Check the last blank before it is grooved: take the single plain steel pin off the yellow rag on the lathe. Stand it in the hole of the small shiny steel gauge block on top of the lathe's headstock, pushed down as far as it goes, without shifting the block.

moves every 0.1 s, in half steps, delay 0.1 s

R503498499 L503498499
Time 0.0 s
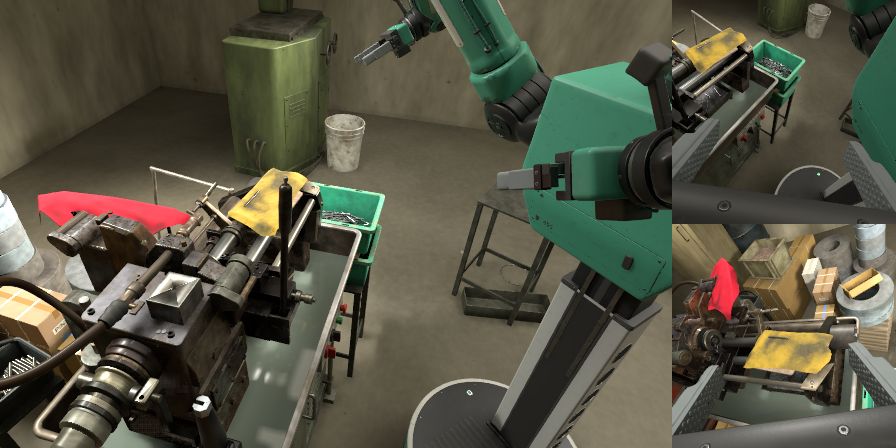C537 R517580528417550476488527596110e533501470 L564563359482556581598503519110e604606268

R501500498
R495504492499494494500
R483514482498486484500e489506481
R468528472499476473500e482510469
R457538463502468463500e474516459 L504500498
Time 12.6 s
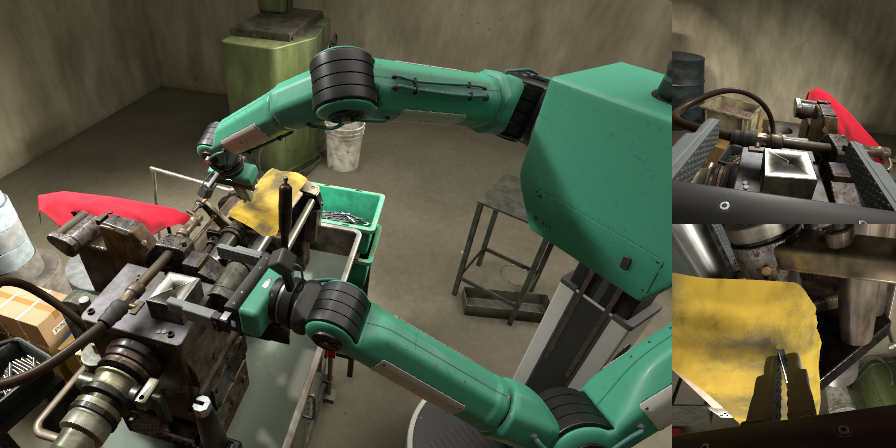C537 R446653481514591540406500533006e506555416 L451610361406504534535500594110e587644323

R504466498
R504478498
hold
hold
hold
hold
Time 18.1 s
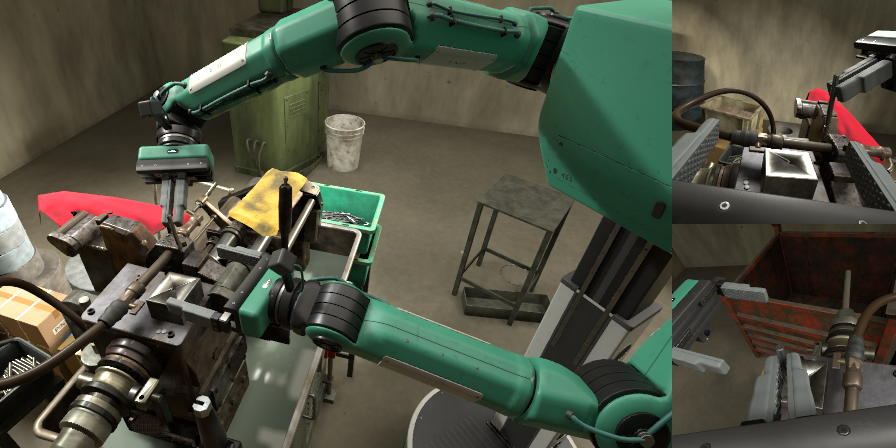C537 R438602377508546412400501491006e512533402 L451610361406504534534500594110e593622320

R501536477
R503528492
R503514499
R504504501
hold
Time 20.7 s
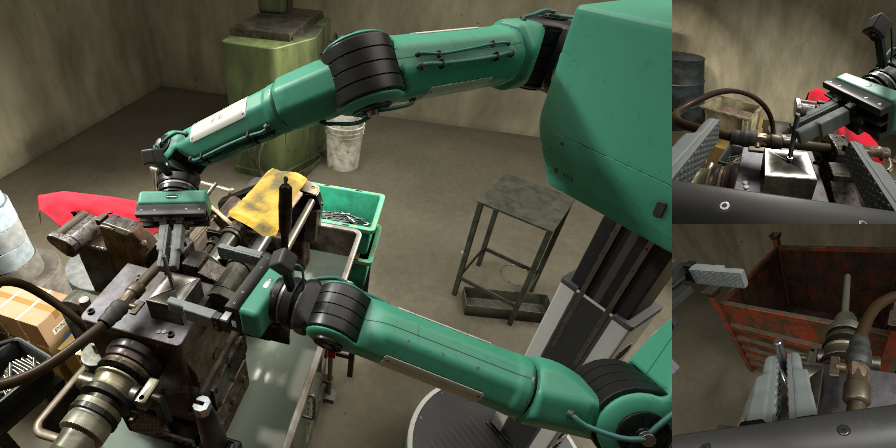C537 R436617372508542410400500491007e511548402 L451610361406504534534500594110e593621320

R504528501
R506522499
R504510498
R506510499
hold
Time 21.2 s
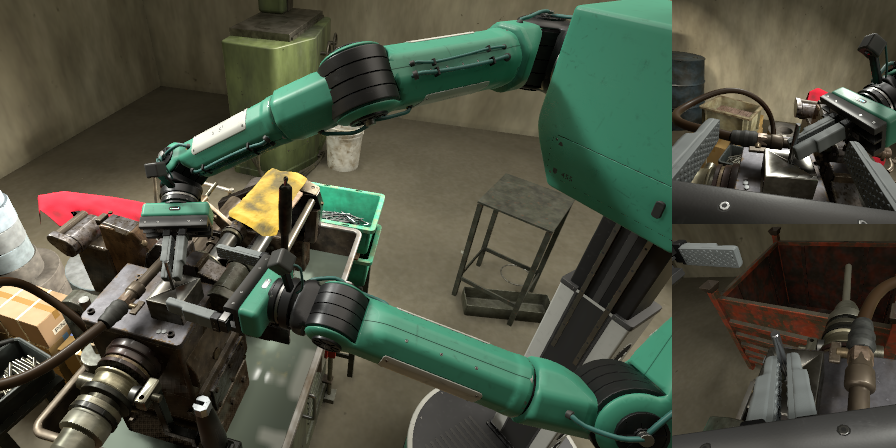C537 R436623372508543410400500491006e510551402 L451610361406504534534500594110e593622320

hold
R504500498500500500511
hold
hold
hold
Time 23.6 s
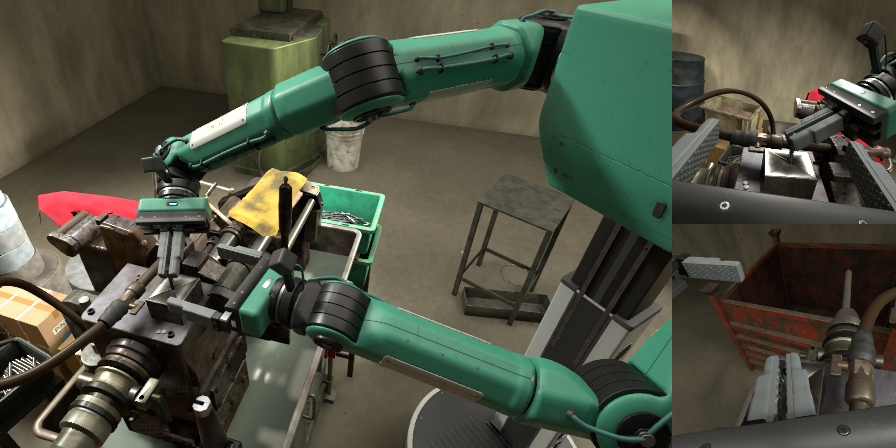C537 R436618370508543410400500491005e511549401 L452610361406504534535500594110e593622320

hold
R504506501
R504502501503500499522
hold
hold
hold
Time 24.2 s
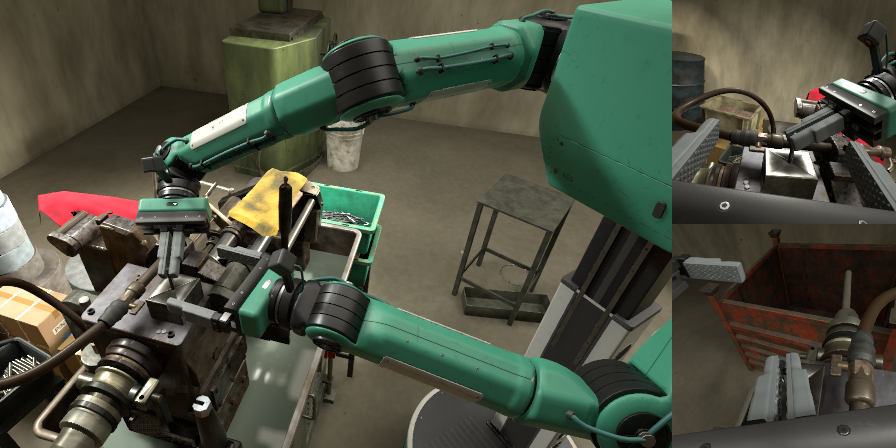C537 R436618370508543410400500491005e511549401 L451610361406504534534500594110e593622320

hold
hold
hold
hold
R504494501500500500517 L507496500
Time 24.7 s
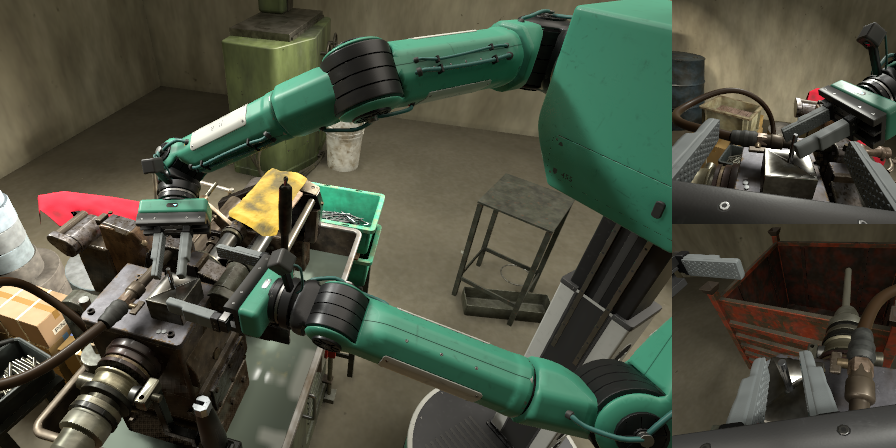C537 R436619371508544410400500491027e511549401 L451610361406504534534500594110e593622320

R503490509 L516492498
R502484523500500500527 L522486495
R500468540 L533480493
R501452550500500500535 L540476490
R502442552 L543474490
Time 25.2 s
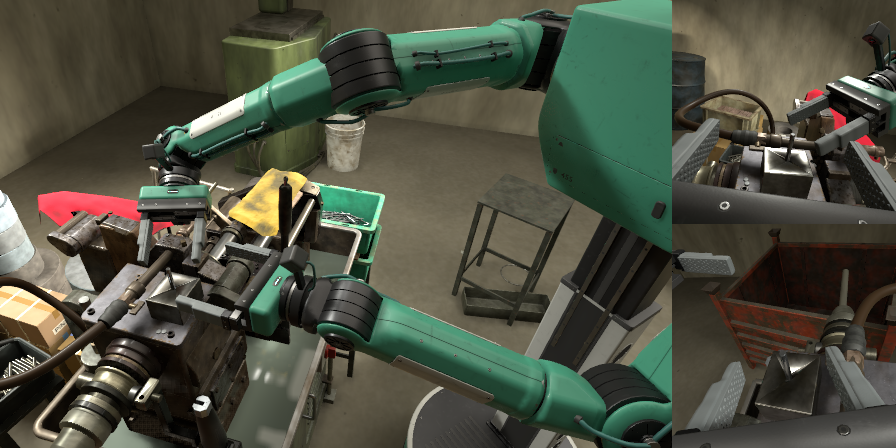C537 R435613379508543410400500492092e510545403 L457607359406504534534500594110e598626321

R501440546500500500518 L541474488
R499444538 L535478490
R500450529 L529482492
R501460520 L522486495
R504472512 L515490495
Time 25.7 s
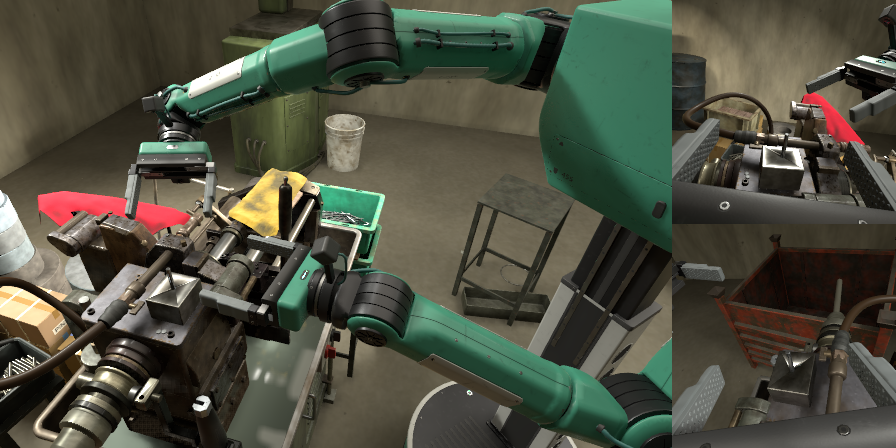C537 R435599389508544410400501492110e509536406 L465601357406504534534500594110e603630320

R504482505 L509494497
L506496499
hold
hold
hold
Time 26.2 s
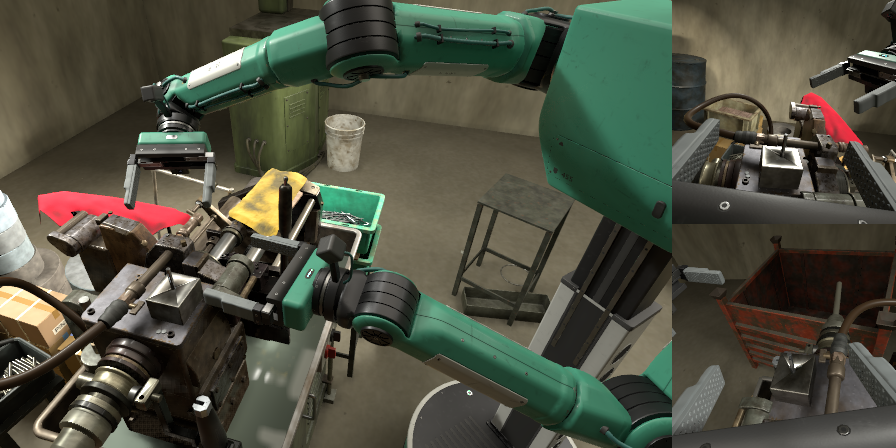C537 R434598389508543410400501492110e509535406 L466601357406504534534500594110e604630320

hold
hold
hold
hold
hold
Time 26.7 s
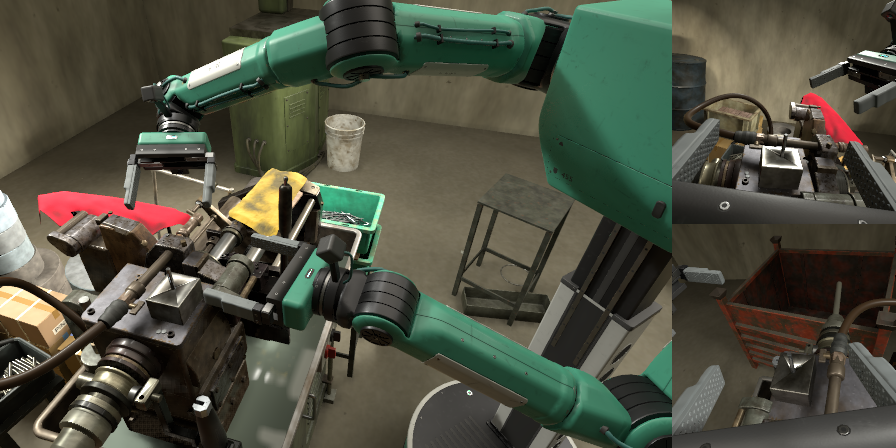C537 R434598389508543410400501492110e509535406 L466601357406504534535500594110e603630320

done
